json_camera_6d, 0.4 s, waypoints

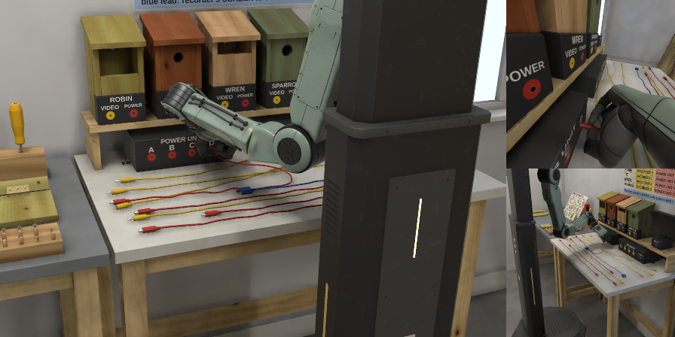R -102 -37 1745, -19 65 74, 94 -11 34, 0, tips 18 42 128, 25 68 132, 8 54 76, -14 51 68. Base. Camera 630, 1 -93 -36
{"arm": {"position": [-0.102, -0.037, 1.745], "rotation": [-0.300, -0.753, 0.586, 0.935, -0.111, 0.336], "gripper": 0.000, "thumb": [0.018, 0.042, 0.128], "index": [0.025, 0.068, 0.132], "middle": [0.008, 0.054, 0.076], "ring": [-0.014, 0.051, 0.068]}, "base": [0.000, 0.000, 0.000]}

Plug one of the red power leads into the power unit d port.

{"arm": {"position": [-0.098, -0.024, 1.732], "rotation": [-0.305, -0.755, 0.580, 0.934, -0.119, 0.336], "gripper": 0.000, "thumb": [0.022, 0.051, 0.125], "index": [0.026, 0.058, 0.127], "middle": [0.008, 0.052, 0.086], "ring": [-0.014, 0.049, 0.076]}, "base": [0.000, 0.000, 0.000]}
